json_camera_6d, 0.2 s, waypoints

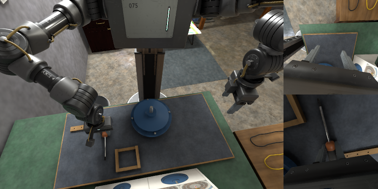R -176 184 667, 4 58 81, -99 14 -5, 26. L 338 30 548, 3 58 81, -10 81 -58, 69. Base. Camera 672, -4 -58 -81
{"right": {"position": [-0.176, 0.184, 0.667], "rotation": [0.148, 0.801, -0.581, -0.988, 0.144, -0.054], "gripper": 0.026}, "left": {"position": [0.338, 0.030, 0.548], "rotation": [0.994, 0.063, -0.088, -0.102, 0.811, -0.576], "gripper": 0.069}, "base": [0.000, 0.000, 0.000]}

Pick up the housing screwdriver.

{"right": {"position": [-0.177, 0.167, 0.643], "rotation": [0.139, 0.800, -0.584, -0.990, 0.136, -0.049], "gripper": 0.000}, "left": {"position": [0.339, 0.030, 0.549], "rotation": [0.995, 0.062, -0.081, -0.097, 0.811, -0.577], "gripper": 0.068}, "base": [0.000, 0.000, -0.001]}
